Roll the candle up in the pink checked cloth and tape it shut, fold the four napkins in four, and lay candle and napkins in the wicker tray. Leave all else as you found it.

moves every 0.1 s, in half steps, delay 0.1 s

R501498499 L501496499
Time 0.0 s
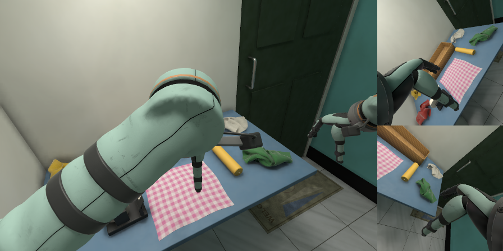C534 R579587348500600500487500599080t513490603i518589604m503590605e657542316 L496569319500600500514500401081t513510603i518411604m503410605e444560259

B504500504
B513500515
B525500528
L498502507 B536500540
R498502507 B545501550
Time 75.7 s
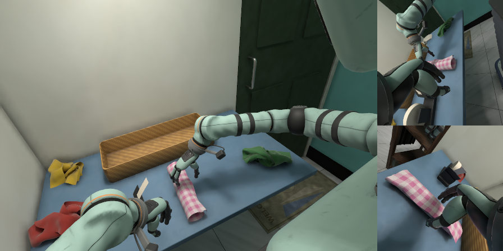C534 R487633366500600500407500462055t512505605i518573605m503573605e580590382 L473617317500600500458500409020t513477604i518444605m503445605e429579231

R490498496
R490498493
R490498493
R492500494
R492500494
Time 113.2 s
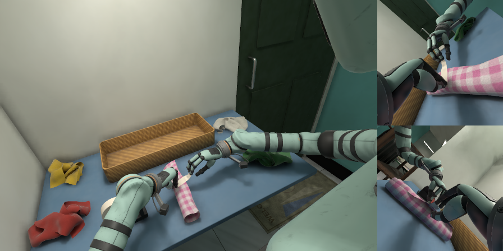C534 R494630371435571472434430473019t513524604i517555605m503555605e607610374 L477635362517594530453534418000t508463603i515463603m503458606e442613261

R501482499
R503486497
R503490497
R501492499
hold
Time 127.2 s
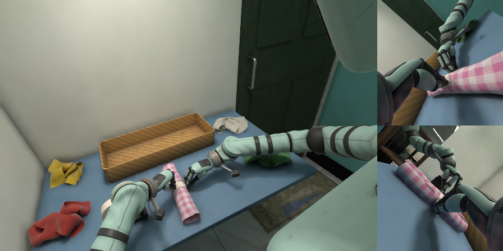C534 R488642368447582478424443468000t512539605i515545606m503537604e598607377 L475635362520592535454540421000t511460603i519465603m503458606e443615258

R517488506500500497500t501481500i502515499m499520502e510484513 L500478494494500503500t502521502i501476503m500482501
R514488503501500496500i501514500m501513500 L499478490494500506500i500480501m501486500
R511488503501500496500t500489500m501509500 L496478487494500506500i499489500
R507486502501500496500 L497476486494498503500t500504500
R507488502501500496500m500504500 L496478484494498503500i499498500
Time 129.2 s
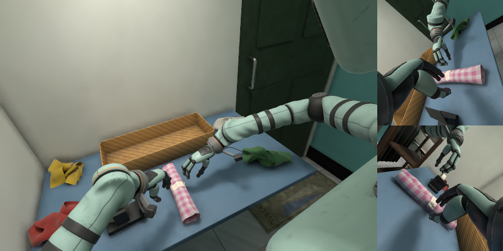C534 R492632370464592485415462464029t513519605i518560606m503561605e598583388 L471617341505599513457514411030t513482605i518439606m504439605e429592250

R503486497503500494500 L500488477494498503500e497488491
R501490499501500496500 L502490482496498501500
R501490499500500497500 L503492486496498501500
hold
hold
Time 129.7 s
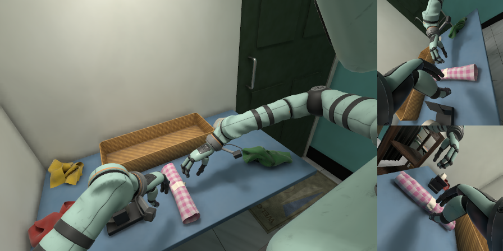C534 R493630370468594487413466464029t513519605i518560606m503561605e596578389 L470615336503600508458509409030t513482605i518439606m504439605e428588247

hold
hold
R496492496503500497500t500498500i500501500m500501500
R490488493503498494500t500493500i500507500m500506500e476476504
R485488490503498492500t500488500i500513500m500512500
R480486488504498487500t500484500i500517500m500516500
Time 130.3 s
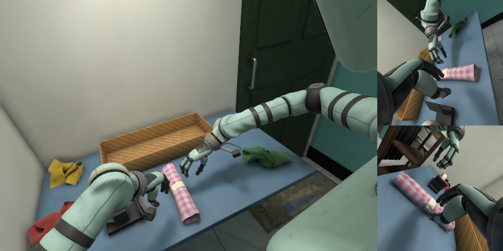C534 R491629369470595488413468463032t513517605i518562606m503562605e594575390 L471615336503600508458509410030t513482605i518439606m504439605e428588247

R479486487507498485500t500486500i500514500m500514500
R479490487507498485500t500491499
R479492487509500483500
R478494488510500482500
R476500487510500479500t500499500
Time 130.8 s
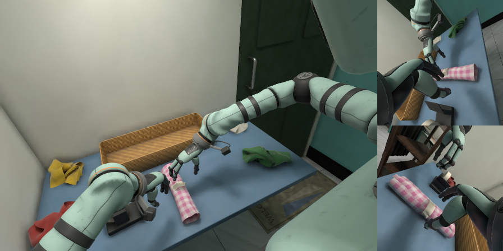C534 R485627366484599493410483460067t513500605i518580606m503580605e581565389 L470615336503600508458509410030t513482605i518439606m504439605e428588248

R476506487509500478500
R479512487510500479500
R483514488510500482500
R492516494507500487500
R497516497503500492500
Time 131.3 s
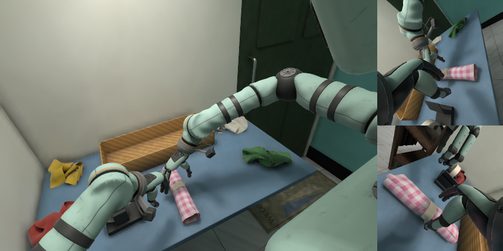C534 R479630364505600502409505459068t513499605i518580606m503580605e566559383 L470615336503600508458509410030t513482605i518439606m504439605e428588248

R500520497503500494500
R500522497504500496500
R500522497503500497500
R501522499e489512491
R501518499e492510494
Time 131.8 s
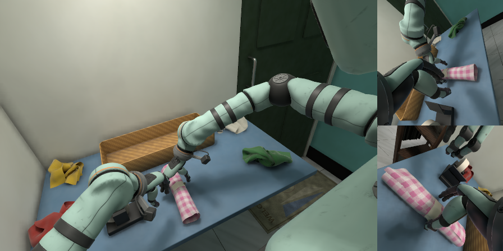C534 R478637363511599505409512459068t513499605i518580606m503580605e561562380 L470615336503600508458509410030t513482605i518439606m504439605e428588248

R503512497e494512497
R504506499500500500500e496512499
Re499506499
hold
hold
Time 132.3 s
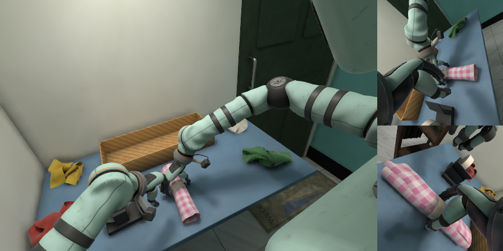C534 R478640363511599505409512459068t513499605i518580606m503580605e560564379 L470615336504600508458509410030t513482605i518439606m504439605e428588248

Rt500505500i500497500m500495500
Rt500511500i500491500m500489500
Rt500512500i500490500m500488500
Rt500511500i500491500m500488500
Rt500511500i500491500m500488500
Rt500510500i500490500m500488500
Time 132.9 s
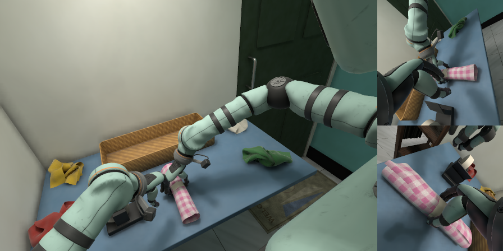C534 R478640363511599505409512459047t513510605i518570606m503568606e560564379 L470615336504600508458509410030t513482605i518439606m504439605e428588248

Rt500503500i500488499m500497499
Rt500504499i500497499m500497498
Rt500513498i500492498m501494498
Rt501523496i500488497m501492498
Rt502525495i499485497m500491498
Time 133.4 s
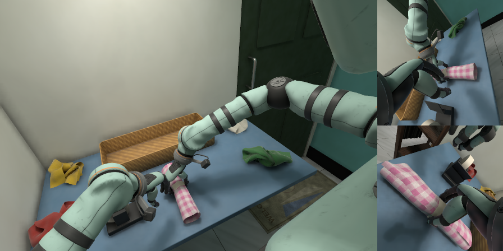C534 R478640363511599505409512459041t513510605i518564605m503564605e560564379 L470615336504600508458509410030t513482605i518439606m504439605e428588248

hold
hold
Rm501490497
hold
hold
Rt501524495
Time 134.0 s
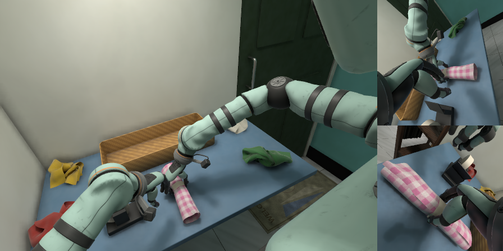C534 R478640363511599505409512459040t513511605i517564606m504564606e560564379 L470615336504600508458509410030t513482605i518439606m504439605e428588248

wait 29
R501494499 L501494496
R501492499 L500488494499500501500
R501490499 L499484493499498501500
R501488499 L499480490499498501500
R500486497 L500478489496498501500
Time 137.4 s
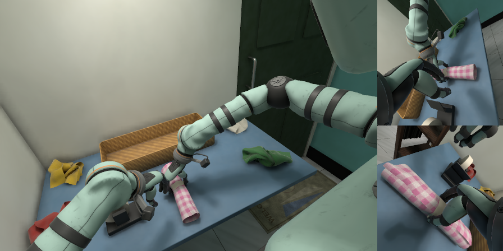C534 R478640363511599505409512459040t513511605i517564606m504564606e560563379 L470613335503600508459508409030t513482605i518439606m504439605e427586247

R499488496 L500478489496496501500
R499490496 L502480490
R496492496 L502478490499498501500
R492494494 L500478489496496501500
R490494493 L500478489496496501500
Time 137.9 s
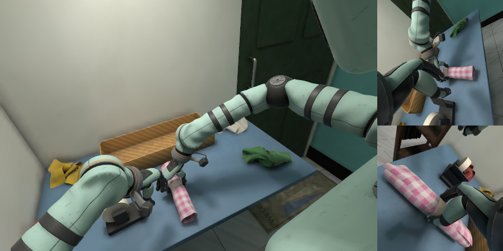C534 R477638362511599505409512459040t513511605i517564606m504564606e559562379 L469608332502600505462505408030t513482605i518439606m504439605e426580246

R486496491 L500478489497496503500
R483496488 L502478487497496503500
R480496488500502503500t502524495 L503478489497496500500
R480494488 L503478489497498500500
R483494488 L504478487497498500500
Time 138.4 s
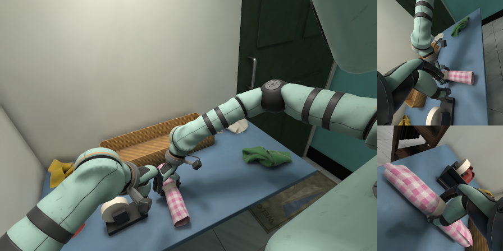C534 R471638360510599504409511460040t513511605i517564606m504564605e555564376 L469603329500600502465502406030t513482605i518439606m504439605e425573244

R485496490 L506478489
R487500493 L504478490499500501500
R492504494 L506480492
R494506494 L506482494
R499506496 L506486494
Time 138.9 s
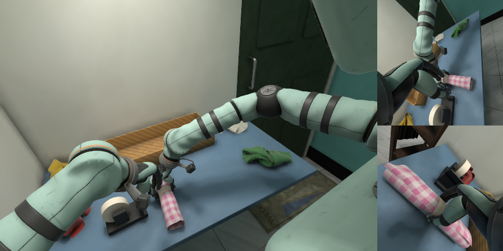C534 R467639358510599504409511460040t513511605i517564606m504564605e551566373 L469598327500600500466500406030t513482605i518439606m504439605e425568243

hold
R501498499
hold
hold
R504498499
hold
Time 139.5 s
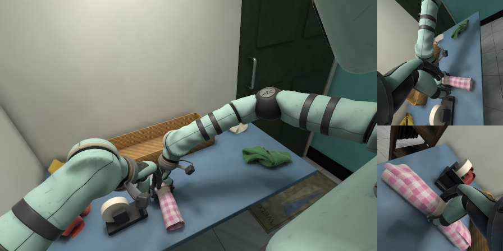C534 R466640358510599504409511460040t513511605i517564606m504564605e551568372 L470597326500600500466500406030t513482605i518439606m504439605e425567243

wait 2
R503500500
Rt501519497i500489498m500494499
Rt500505500i501501500m500504500
Rt500492500i501512500m500512500
Rt500489500i501514500m500514500
Rt499487499i500513499
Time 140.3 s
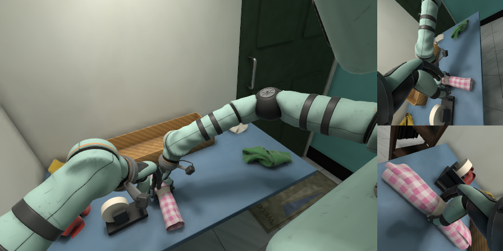C534 R467640358510599505409511460043t513511605i518567606m504568606e551568372 L470597326500600500466500406030t513482605i518439606m504439605e425567243

Rt499493500i500505500
Rt500498500i500501500m500501500
Rt500501500i500499500
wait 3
R503496497
hold
R504488499499498501500
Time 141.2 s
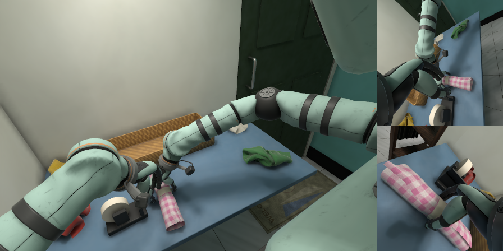C534 R467640358510599504409511460064t513501604i518578605m504578606e551568372 L470597326500600500466500406030t513482605i518439606m504439605e425567243

R504480499
R503470500500500503500
R503460500499502504500
R504456499499500504500
R506456500499500504500e507474507
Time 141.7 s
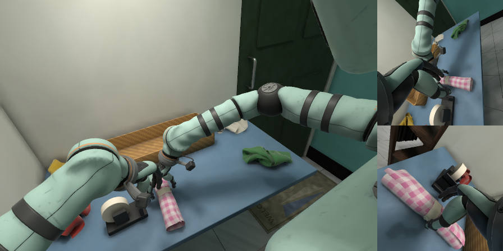C534 R467635358508600504409509460064t513501604i518578605m504578606e552564373 L470597326500600500466500406030t513482605i518439606m504439605e425567243

R510458502497502503500
R513458504497502503500
R515458507499504504500
R521460510499506504500
R525462512499508504500
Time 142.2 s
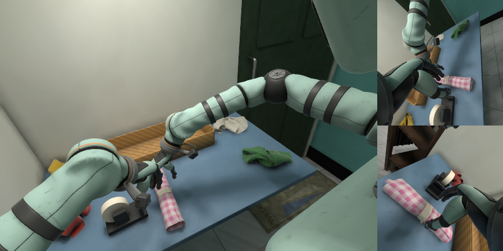C534 R468623359504600502408505462064t513501604i518578605m504578606e557556377 L470597326500600500466500406030t513482605i518439606m504439605e425567243

R527460513499510504500
R529464516497512503500
R531466517499512501500
R527474516499510501500
R521480510499506501500e518480505
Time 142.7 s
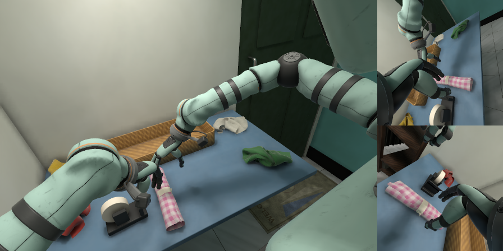C534 R475614363501600500404501471064t513501604i518578605m504578606e566547381 L470597326500600500466500406030t513482605i518439606m504439605e425567243

R513488504500504500500e510488502
R506494500500502500500e501502501
Re497504500
hold
hold
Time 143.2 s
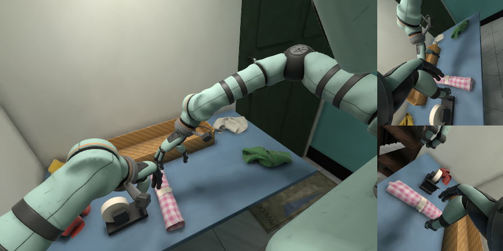C534 R478611365500600500403500474064t513501604i518578605m504578606e569544382 L470597326500600500466500406030t513482605i518439606m504439605e425567243

B498494498
B492482494
B486469489
B481459485
B478452483
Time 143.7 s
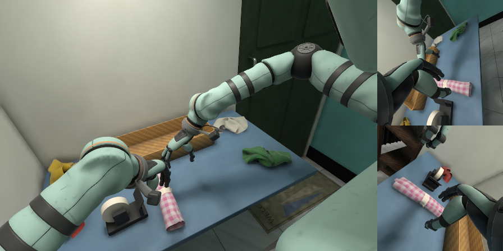C534 R486612367501600500403501476064t513501604i518578605m504578606e580543383 L477597329501600500464500407030t513482605i518439606m504439605e432567247

B477450483
R497498497 B479454484
B483462486
B488473490
B494487495
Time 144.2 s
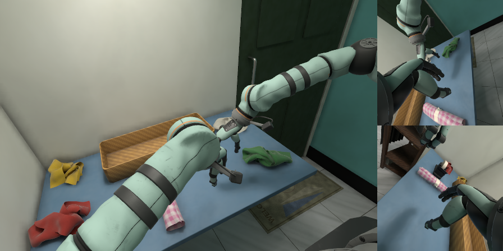C534 R523611374500600500402500482064t513501604i518578605m504578606e613544383 L512596336499600500458500409030t513482605i518439606m504439605e459567256

hold
hold
hold
hold
hold
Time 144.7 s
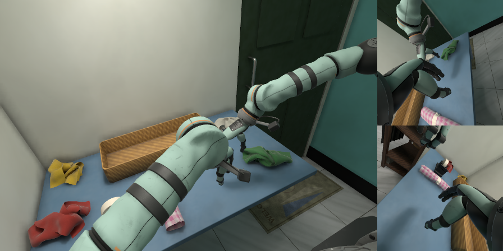C534 R525612374501600500401501483064t513501604i518578605m504578606e618544383 L513597337500600500457500410030t513482605i518439606m504439605e462567257

hold
hold
hold
R517498506500502500500t500505500i500495500m500496500
R535498516500506500500t500511500i500490500m500490500
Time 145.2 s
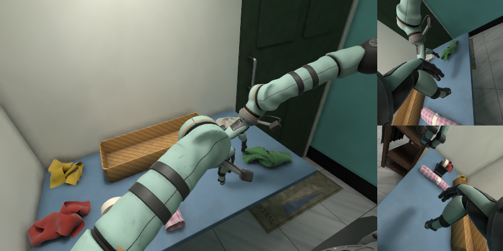C534 R526611374500600500401500483064t513501604i518578605m504578606e618544383 L514597337500600500457500410030t513482605i518439606m504439605e462567257

R551498523500510500500t500513500i500488500m500488500
R562500529500512500500t500512500i500488500m500488500
R569504534500512500500t500503500i500498500m500499499
R570508535500512500500t501510499i500494499m500497499e558492508
R570510532500514500500t500501500i500498500m500497500
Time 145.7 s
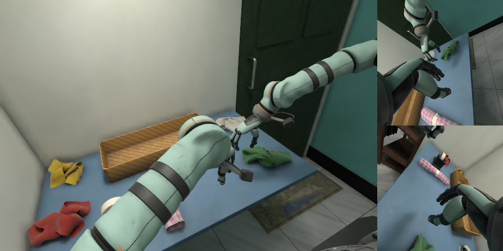C534 R540612382500600500400500492037t513515604i518564605m504565606e631541386 L514597337500600500457500410030t513482605i518439606m504439605e462567257

R569510531500514500500t500503500i500496500m500497500
R567514532499512499500t500510498i500491499m500494499
R567514532500512497500t500502500i500499500m500499500
R570518532501512499500t500498500i500502500
R570522532500512500500e552504497
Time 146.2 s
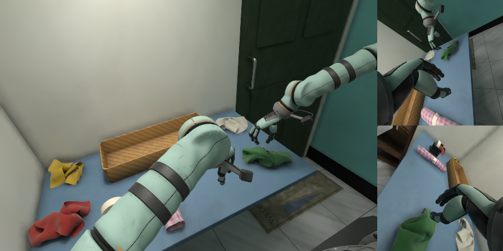C534 R558616391500600500400500505023t513523603i518557605m504560605e647540387 L514597337500600500457500410030t513482605i518439606m504439605e462567257

R569528531500512500500e547512497
R569534531500512500500e547520497
R563540528500512500500
R556544524501512499500
R546548519501510499500
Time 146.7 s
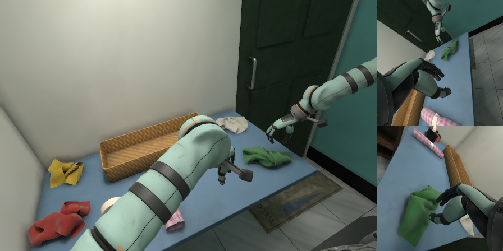C534 R577626400499600500401499517031t513518604i518561605m504562605e661543386 L515596337500600500457500410030t513482605i518439606m504439605e462567257

R532550513500508500500
R521544507500506500500
R511534503500504500500
R506518500
R503504497500502500500
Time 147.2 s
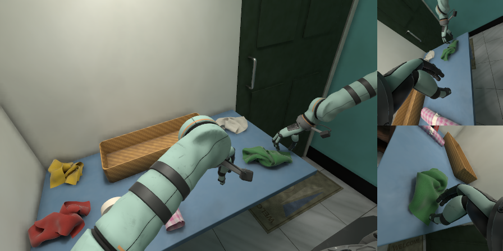C534 R585639404500600500403500523031t513518604i518562605m504562605e665551386 L515597337500600500457500410030t513482605i518439606m504439605e462567257

hold
hold
hold
hold
Re501510501
Re516532499
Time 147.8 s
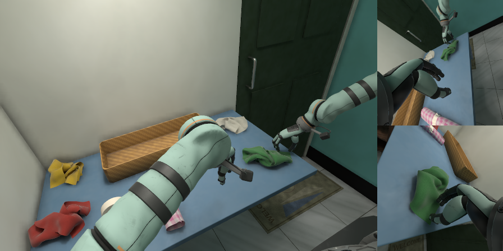C534 R585640404500600500403500524031t513518604i518562605m504562605e665551386 L514597337500600500457500410030t513482605i518439606m504439605e462567257

R500498497e528550495
Re527556493
Re527558491
Re523560489
R501496499e519562488
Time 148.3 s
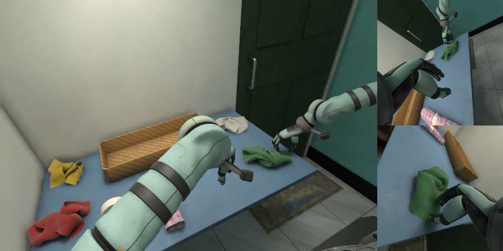C534 R585640404500600500403500524031t513518604i518562605m504562605e672563385 L515597337500600500457500410030t513482605i518439606m504439605e462567257

Re517564486
Re513564485
Re507554485
hold
R501498499
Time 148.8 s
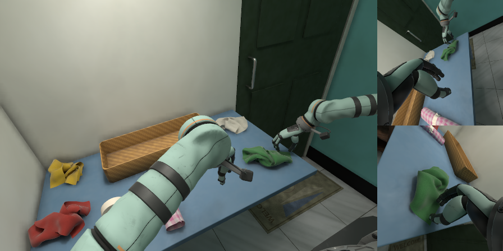C534 R585639404500600499403500524031t513518604i518562605m504562605e677579380 L515596337500600500457500410030t513482605i518439606m504439605e462567257

hold
hold
R501500499
R501504499
R500506497
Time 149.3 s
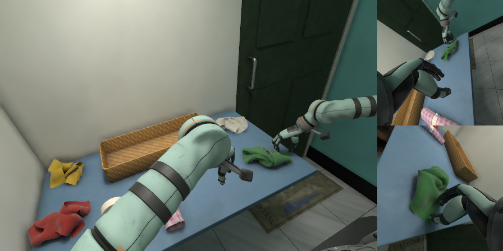C534 R585640404500600500403500524031t513518604i518562605m504562605e677580380 L515597337500600500457500410030t513482605i518439606m504439605e462567257

R500510497
R500512497
R500512497
R501508499
R501504499
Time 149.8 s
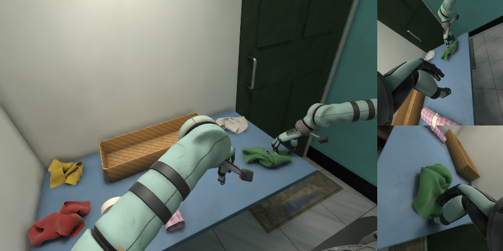C534 R585644404500600500403500524031t513518604i518562605m504562605e676582380 L515597337500600500457500410030t513482605i518439606m504439605e462567257

hold
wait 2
Rt500504500i500496500m500495500
hold
Ri500496500
Rt500503500i500496500m500496500
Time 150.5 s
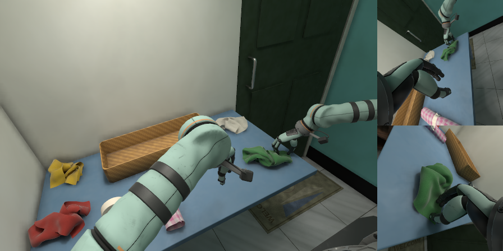C534 R585644404500600500403500524025t513520604i518558605m504558605e676583380 L514597337500600500457500410030t513482605i518439606m504439605e462567257

Rt500503500i500496500m500496500
Ri500496500m500496500
Rt500503500i500496500m500496500
Rt500504500i500496500m500496500
Ri500496500m500496500
Rt500504500i500496500m500496500
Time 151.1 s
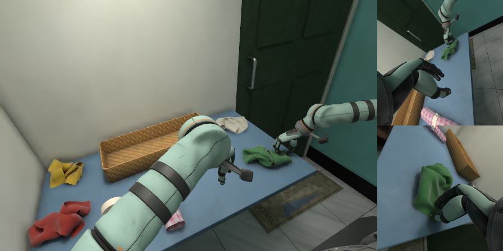C534 R585644404500600500403500524016t513524604i518553605m504552605e676583380 L515597337500600500457500410030t513482605i518439606m504439605e462567257

Rt500504500i500496500m500496500
Rt500504500i500496500m500496500
Rt500504500i500495500m500496500
Rt500504500i500495500m500496500
Rt500504500i500495500m500495500
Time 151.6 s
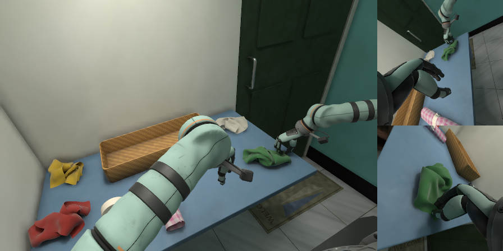C534 R585644404500600500403500524005t513529604i518547605m504546605e676583380 L515597337500600500457500410030t513482605i518439606m504439605e462567257

Rt500505500i500495499m500495500
Rt500505500i500494499m500495500
Rt500504500i500496499
Rt501510497i499493498m500497498
Rt501519493i498487495m500494496
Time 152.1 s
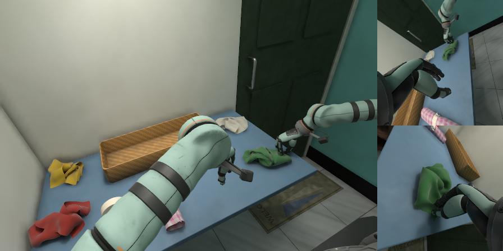C534 R585644404500600500403500524000t513530606i519543606m504542606e676583380 L515597337500600500457500410030t513482605i518439606m504439605e462567257

Rt502525489i497484492m500492495
Ri497485493
Rt502523490
hold
hold
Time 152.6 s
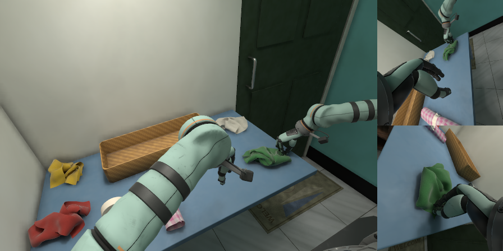C534 R585644404500600500403500524000t513532605i519541605m502538604e676583380 L515597337500600500457500410030t513482605i518439606m504439605e462567257

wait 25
R501488499 L499498504499496496500t500505500i500495500m500495500
R499474499 L496498510496494493500t500510500i500490500m500490500
R494458497501502501500 L493500515496490490500
R492446494501504504500 L491500520495486486500
R490438493501504504500 L493500521495486483500
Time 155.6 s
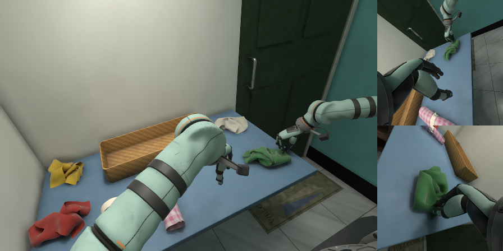C534 R584639404500600500403500525000t513533605i519541605m502538604e677580380 L514597339505600498462500408045t512489605i518431606m504431605e462568259

R489438494500504503500 L493502521495486483500
R487438496500506503500 L493502521495484483500
R487438496500508503500 L494502520496486484500
R485438493501508504500 L494502517496486484500
R482438493501508504500 L497504517497486483500
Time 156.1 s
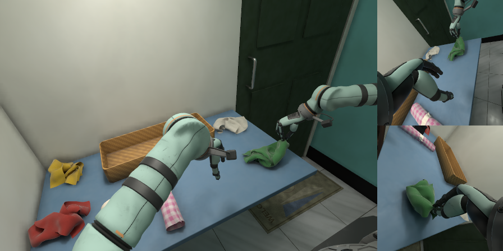C534 R581622403496600501405496530000t513533605i519541605m502538604e677572382 L512598345522597494475500403049t512491605i518430606m504429605e462571262

R480440491501510504500 L498504516499486484500
R480440491501510504500 L498504516499488484500
R479440493503512506500 L500504517497488483500
R476440493503514506500 L503504517497488483500
R478440491501512504500 L501504516499488484500
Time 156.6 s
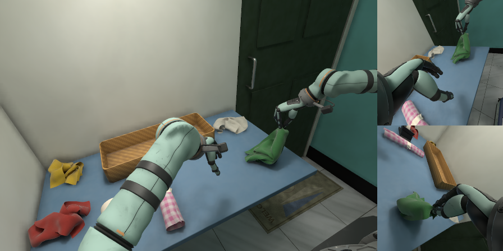C534 R575606401492600504409491540000t513533605i519541605m502538604e673565384 L511600351538592495487500401049t512491605i518430606m504429605e463575263

R478442491501512504500 L503504514500488486500
R479442493503514506500 L503506514500488486500
R479440493503512506500 L501506516499488484500
R479440493504512504500 L501506516500488483500
R480440494504512504500 L500506517502488484500
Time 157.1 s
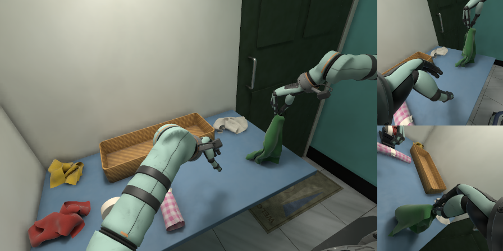C534 R568590400488599506415487550000t513533605i519541605m502538604e667558386 L512602356552585499499499400049t512491605i518430606m504429605e464580265

R480438494503512506500 L500506514502488484500
R480438494503512506500 L500506514500488486500
R480440494504512504500 L501506516502488487500
R482440495503510503500 L503506517503488486500
R480440494503510503500 L501506516503488486500e510532504
